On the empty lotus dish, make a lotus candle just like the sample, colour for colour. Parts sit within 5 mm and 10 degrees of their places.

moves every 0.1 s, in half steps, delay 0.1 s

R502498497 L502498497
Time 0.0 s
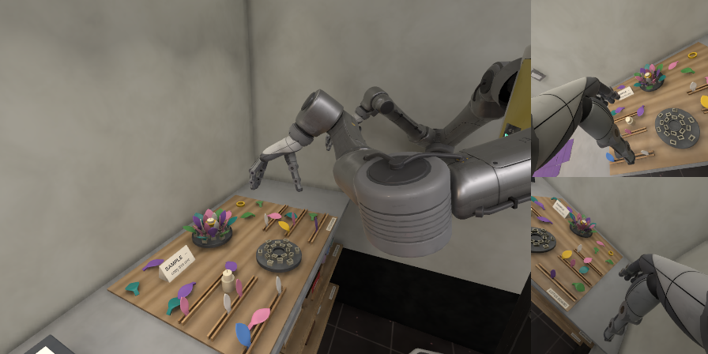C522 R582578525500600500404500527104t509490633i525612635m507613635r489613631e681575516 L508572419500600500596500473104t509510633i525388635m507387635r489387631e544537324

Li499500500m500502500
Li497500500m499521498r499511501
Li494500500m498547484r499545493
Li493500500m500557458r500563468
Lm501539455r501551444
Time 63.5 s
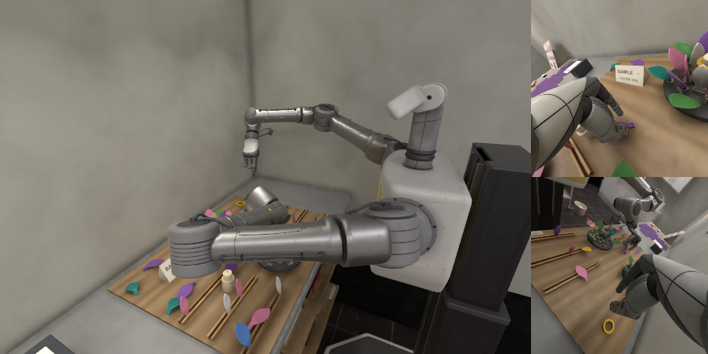C522 R484608540500600500486500401010t515532634i516568635m507548580r489544571e567548543 L464645436488599511588505547010t516468634i517431635m507453580r489456572e465581360

L502528497
L501518498e501506503
L501510498
L503508499
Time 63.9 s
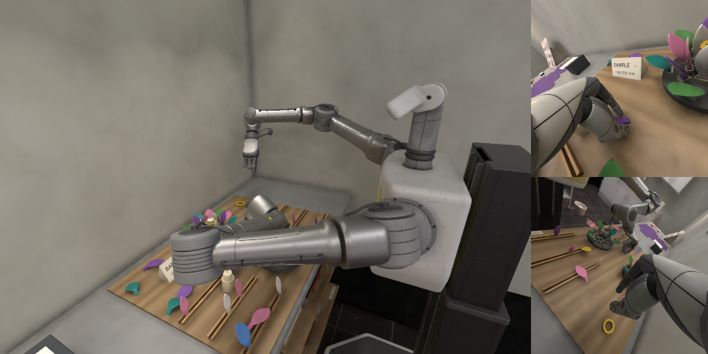C522 R484607540500600500486500401010t515532634i516568635m507548580r489544571e567548543 L464651436488599511588505547010t516468634i517431635m507453580r489456572e465583361

hold
hold
L499502497
hold
L499502497503502502500t500501501
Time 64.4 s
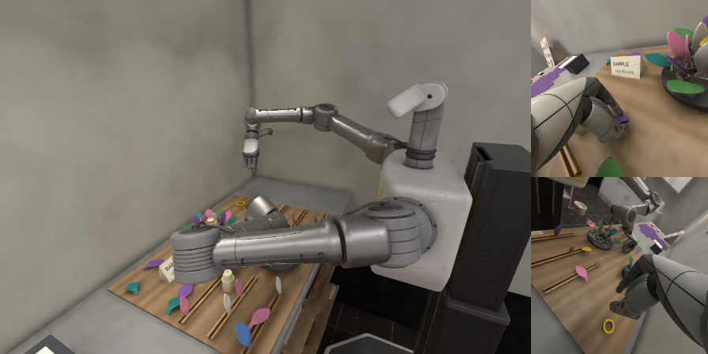C522 R484608540500600500486500401010t515532634i516568635m507548580r489544571e567548543 L464651436488599511588505547009t516467634i517431635m507453580r489456572e465583361

L503500495518508509500
L505498492531512515500
L505498492524510511500t500501500
hold
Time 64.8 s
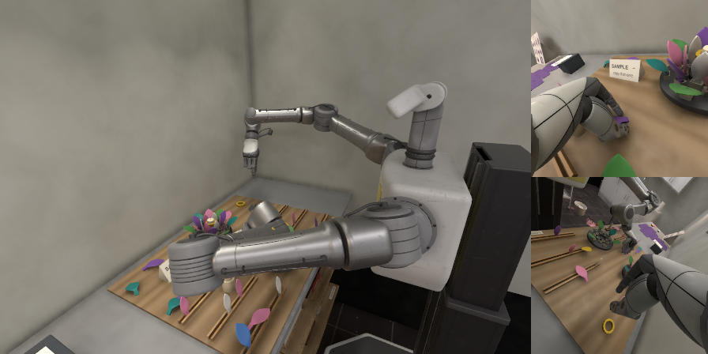C522 R484608540500600500486500401010t515532634i516568635m507548580r489544571e567548543 L464651436483595526591505542010t516468635i517431635m507453580r489456572e466586353

L501498498
L503498499502500501500
hold
L501498498
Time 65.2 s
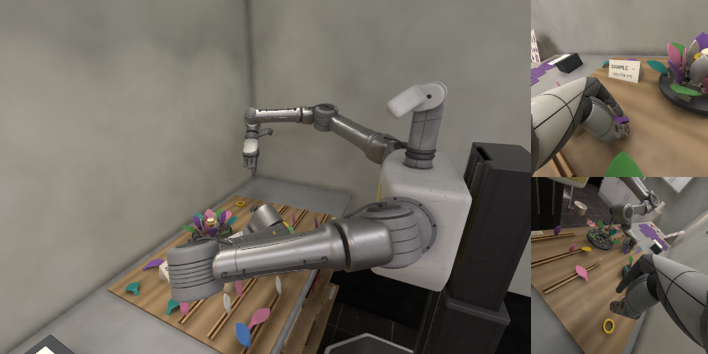C522 R484608540500600500486500401010t515532634i516568635m507548580r489544571e567548543 L464651436482594528591505542010t515468634i517431635m507453580r489456572e466586353

hold
hold
L500498500
hold
hold
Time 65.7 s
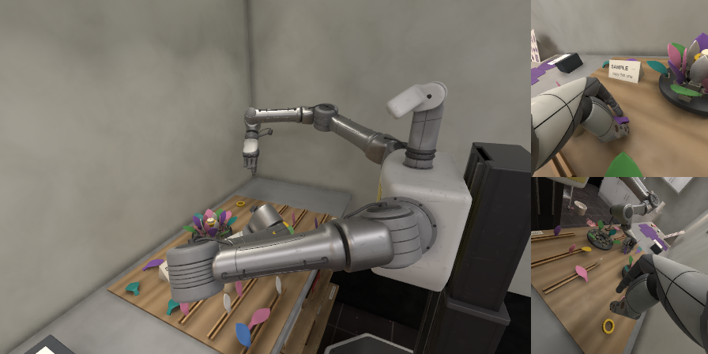C522 R484608540500600500486500401010t515532634i516568635m507548580r489544571e567548543 L464651436482594528591505542010t515468634i517431635m507453580r489456572e466586353

hold
Lt501496500i500503500
Lt501494500i500504500
Li500505500
Lt501495500i501505500
Lt501495500i501505500
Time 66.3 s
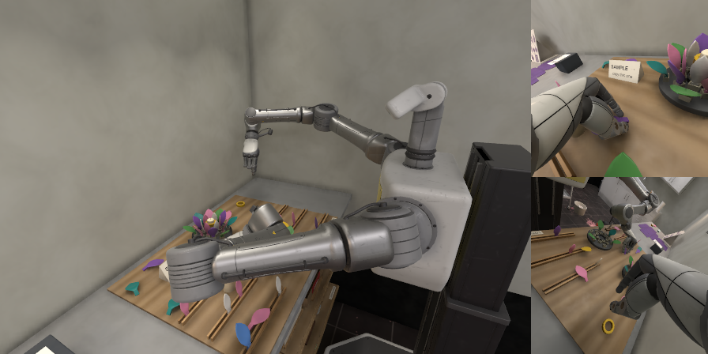C522 R484608540500600500486500401010t515532634i516568635m507548580r489544571e567548543 L464651436482594528591505542002t516463635i517436636m507453580r489456572e466586353

Lt500498499i500502499
Lt500495498i500505498m500500498r500500498
Lm500500496r500500497
Lt501494499i501506499r500500497
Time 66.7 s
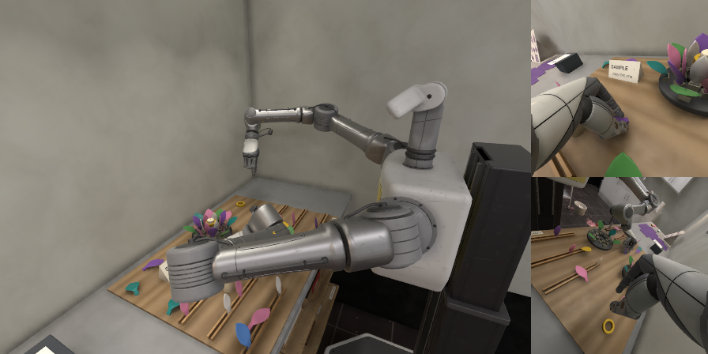C522 R484608540500600500486500401010t515532634i516568635m507548580r489544571e567548543 L464651436482594528591505542001t516462634i517437635m507453578r489456570e466586353

Lm500500497r500500497
L501492498m500500497r500500497
L503480499t501494498m500500497r500500497
L512462500492504497500t501493498m500500497r500499497
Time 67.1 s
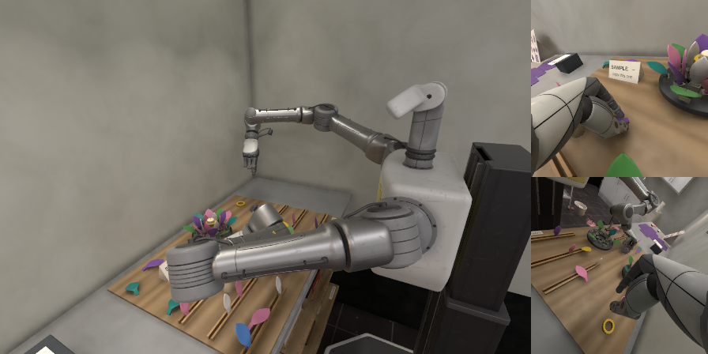C522 R484608540500600500486500401010t515532634i516568635m507548580r489544571e567548543 L464649436482594528591505542001t516462635i517437636m507452574r489456566e466585353

L527442499481508492500t501493498i501506498e495446523
Re491502496 L545426501470510487500t501494498m500500498e495422544
L561414502458514484500e500384569
L572422504448518480500e512358591
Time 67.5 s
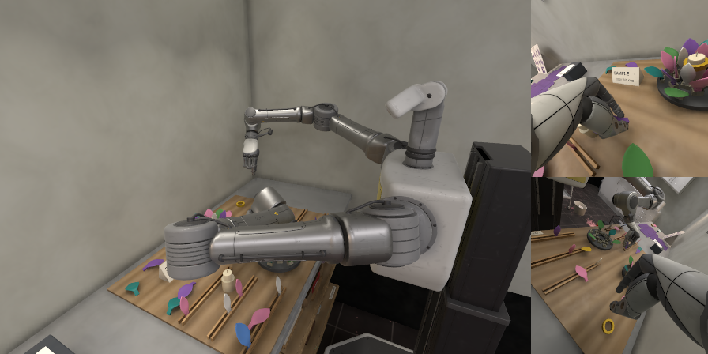C522 R484608540500600500486500401010t515532634i516568635m507548580r489544571e567548543 L472636435491599510594505534001t516462634i517438636m507452572r489455564e465570361

L580440502443520482500e529350610
L584464503439520484500e547360629
L585488501438518486500e565386645
L585508501437518487500e580412655
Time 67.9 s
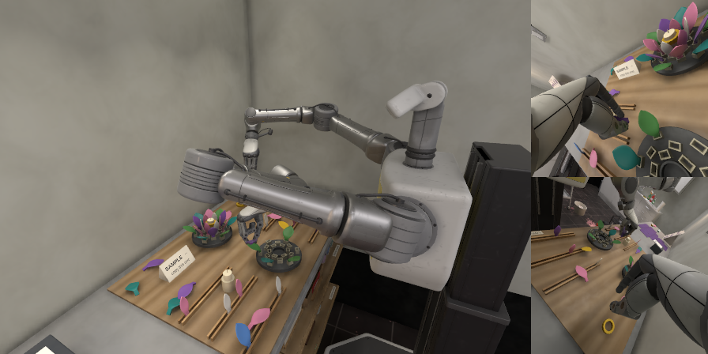C522 R484608540500600500486500401010t515532634i516568635m507548580r489544571e567548543 L489628434501595470598505518001t516462634i517438636m507452572r489455564e474542386

L585526501437520490500e595442662
L579538499443518492500e602470655
L568544499453514495500e599492637
L547540497466510497500e576510600
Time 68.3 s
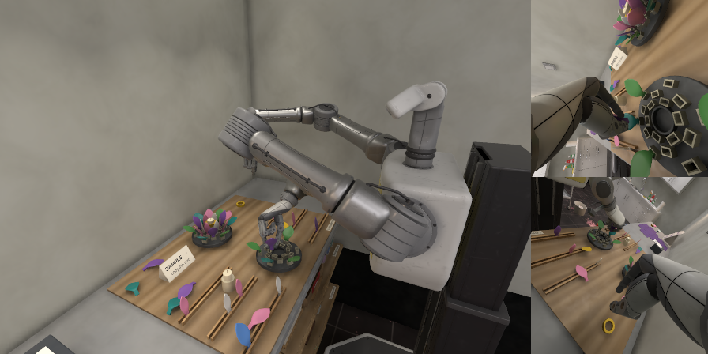C522 R484608540500600500486500401010t515532634i516568635m507548580r489544571e567548543 L505635433500576435600504504001t516462634i517438636m507452572r489455564e493534417

L527534496479506499500e541522558
L512522496491504499500
hold
hold
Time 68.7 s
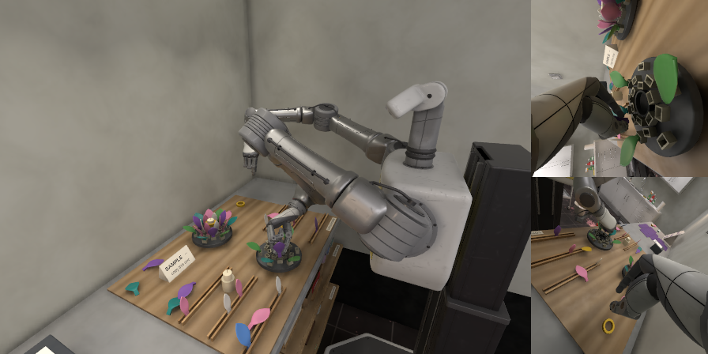C522 R484608540500600500486500401010t515532634i516568635m507548580r489544571e567548543 L509640433498569428600504500001t516462634i517438636m507452572r489455564e499537426

hold
L501500498508500505500
L501502498515500510500
L501506498513500509500
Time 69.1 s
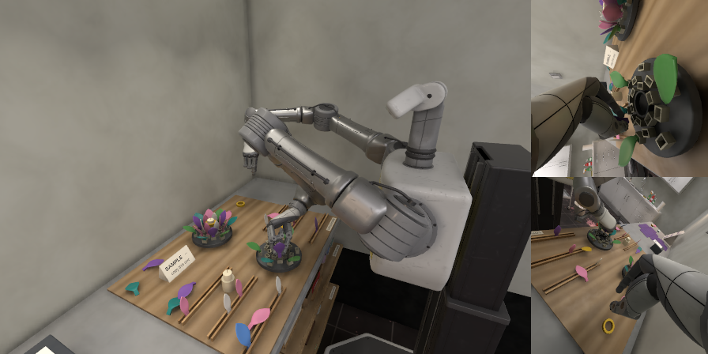C522 R484608540500600500486500401010t515532634i516568635m507548580r489544571e567548543 L509640433495572431600507501001t516462634i517438636m507452572r489455564e500536426

L502508497
L501512498
L501512498
L501512498
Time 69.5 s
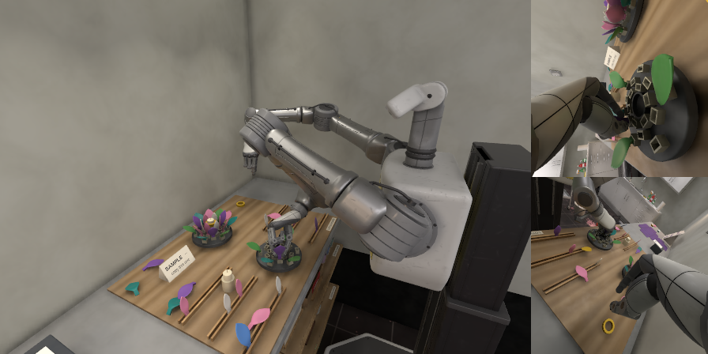C522 R484608540500600500486500401010t515532634i516568635m507548580r489544571e567548543 L509643433494574433600509501001t516462634i517438636m507452572r489455564e500538427

L502510497
hold
L499502497t501494499i500504499
hold
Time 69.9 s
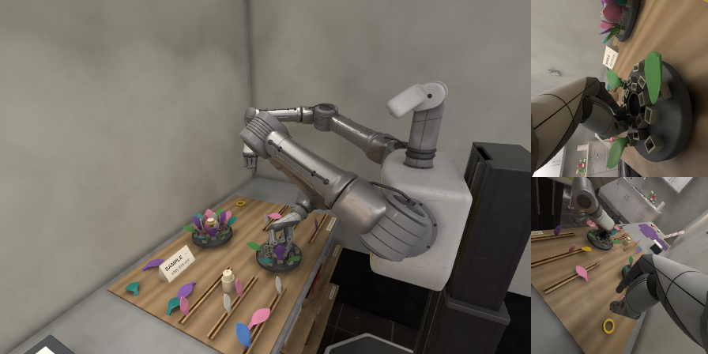C522 R484608540500600500486500401010t515532634i516568635m507548580r489544571e567548543 L509644433494574433600509501001t516462634i517438636m507452572r489455564e500539427

Lt502493498i501505498
L499500497i501505498
hold
hold
